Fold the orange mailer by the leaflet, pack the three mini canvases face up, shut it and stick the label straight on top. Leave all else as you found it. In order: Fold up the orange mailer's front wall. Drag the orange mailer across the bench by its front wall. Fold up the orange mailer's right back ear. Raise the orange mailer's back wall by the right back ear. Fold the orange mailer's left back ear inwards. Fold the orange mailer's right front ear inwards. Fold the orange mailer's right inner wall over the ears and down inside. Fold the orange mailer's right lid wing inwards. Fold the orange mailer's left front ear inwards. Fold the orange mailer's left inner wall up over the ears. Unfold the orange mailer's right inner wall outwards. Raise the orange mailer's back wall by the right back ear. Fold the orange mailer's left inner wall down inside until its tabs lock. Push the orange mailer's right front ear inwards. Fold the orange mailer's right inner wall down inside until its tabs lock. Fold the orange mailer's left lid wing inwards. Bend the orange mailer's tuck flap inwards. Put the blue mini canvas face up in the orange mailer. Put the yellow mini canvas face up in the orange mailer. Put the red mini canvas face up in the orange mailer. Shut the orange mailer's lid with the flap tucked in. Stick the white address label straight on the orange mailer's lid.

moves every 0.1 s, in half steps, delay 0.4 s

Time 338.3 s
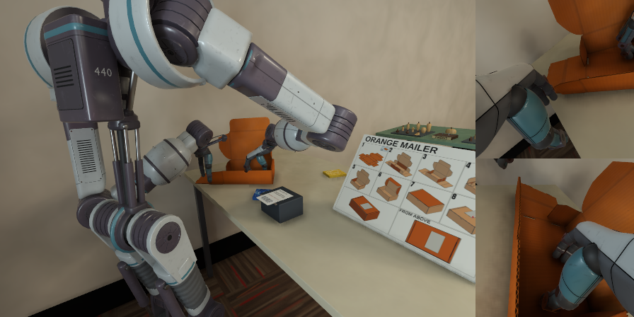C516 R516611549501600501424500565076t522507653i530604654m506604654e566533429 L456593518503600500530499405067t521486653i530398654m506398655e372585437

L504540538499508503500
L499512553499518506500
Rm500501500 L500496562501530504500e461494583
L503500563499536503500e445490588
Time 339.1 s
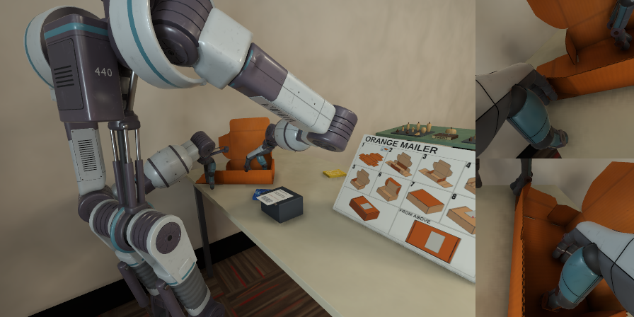C516 R516610549501600501424500565076t522508653i530604654m506605654e566533429 L458606530499600500515501401067t521486653i530398654m506398655e367584447

L546504527499524498500
L555504514
L560504501
L556504494t500498500i500501500m500502500
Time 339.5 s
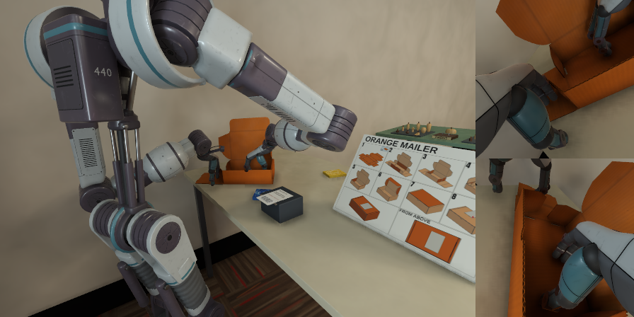C516 R516610549501600501424500565076t522508653i530604654m506605654e566533429 L462607540499600501487500401068t521486653i530398654m506398655e359582462

L541502493t500497500i500502500m500501500
Rt499503500 L524502496t501492500i500505500m500503500
L516502499t501482498i500512499m500506499
L514502500t501480498i500513499m500508499
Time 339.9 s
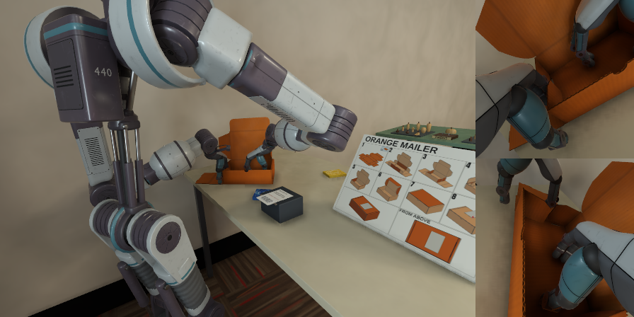C516 R516610549501600501424500565076t522508653i530604654m506605654e566533429 L472607542500600500480500402068t521486653i530398654m506398655e365582468

L514502500t501478496i500515498m500508498e507498507
L513502501t501490498i500507499m500503499
L514502503t502493499i500506500m500507500
L516502502t503496500i500502501m500505501
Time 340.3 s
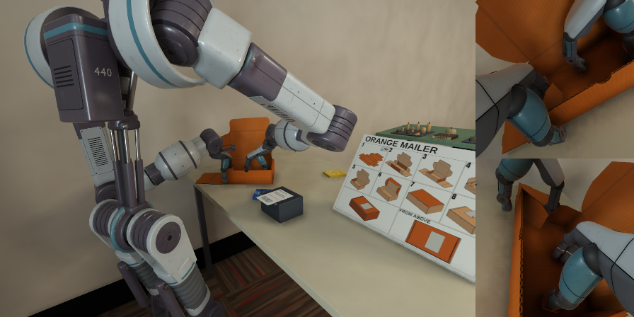C516 R516611549501600501424500565076t522508653i530604654m506605654e566533429 L477607541500600500480500402049t522474652i529406654m506403654e370583467

L516502502e508498512
L514502500t503493499i500503500m500504500e501496521
L513502501t502495499i500502499e502496518
L513502501t502492499i500504499m500504500
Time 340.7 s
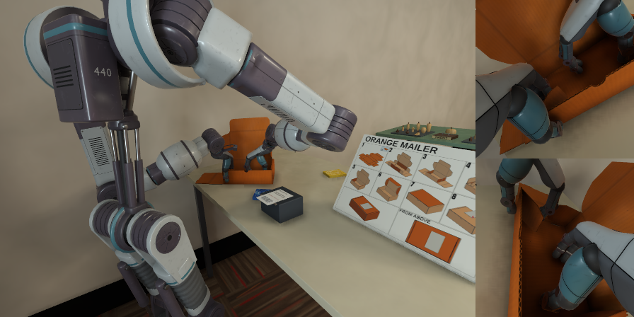C516 R516611549501600501424500565076t522508653i530604654m506605654e566533429 L479606540500600500480500402032t520465652i529415653m506411653e372583468

L513502501t502489498i500505499m500504500
L513502498t502486497i500507499m500504499
L512502500t504480494i500510497m500505498
L512502500t504480493i500510497m500504498
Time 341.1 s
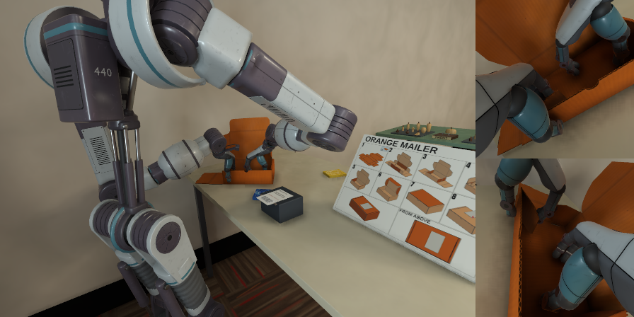C516 R516611549501600501424500565076t522508653i530604654m506605654e566533429 L481606539500600501480500402027t521464652i529418653m506416653e372582471

L510502501t505481493i500508497m500504499e504498509
L510502501e499496520
L511502502t506484494e501496516
L513502501t506479492i500510497m500506499
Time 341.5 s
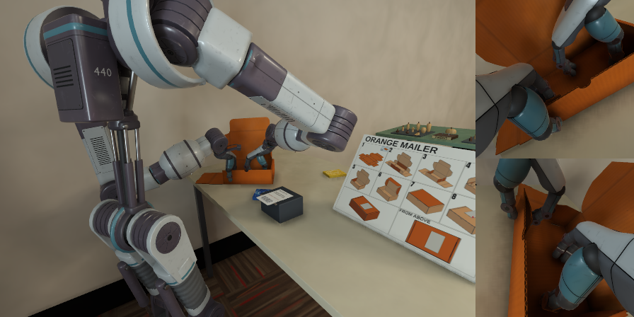C516 R516611549501600501424500565076t522508653i530604654m506605654e566533429 L483606538500600500480500402013t520457651i529426652m506421652e374582470

Li500511497m500506499
L512502507t507479492i500512497m500506499
Lt507481493
Lt507483495i500510498
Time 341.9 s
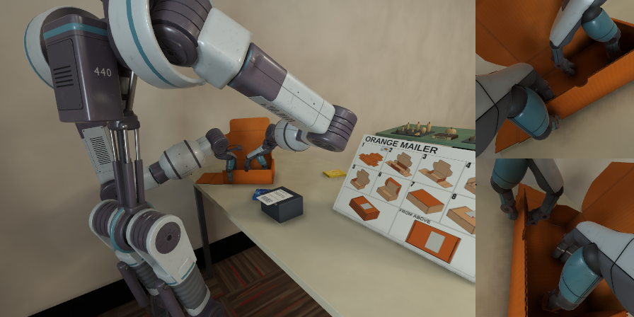C516 R516611549501600501424500565077t522507653i530604654m506605654e566533429 L483606537499600500480500402007t520453649i529427651m506424652e373582472

Lt506486496i500507499m500500501
Lt506489497i500505499m500498501
Lt506493498i500502499m500497501
Lt506497499i501500500m500497501
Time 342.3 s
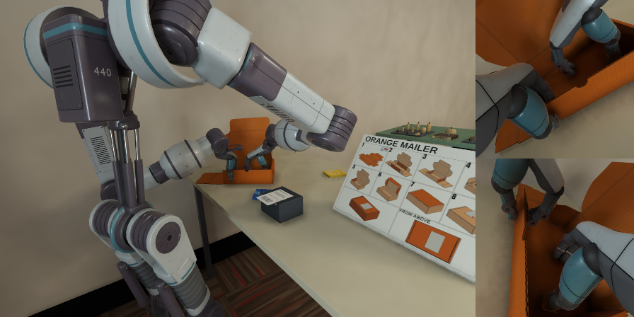C516 R516611549501600502424500565077t521507653i530604654m506605654e566533429 L483606537499600500480500402004t520453650i529428652m506429651e373582472

Lt506499500i501498500m500497501
Lt504500501i500498501
Lt502498500i500500501
Lt501495499i500502500
Lt500498500i500501500
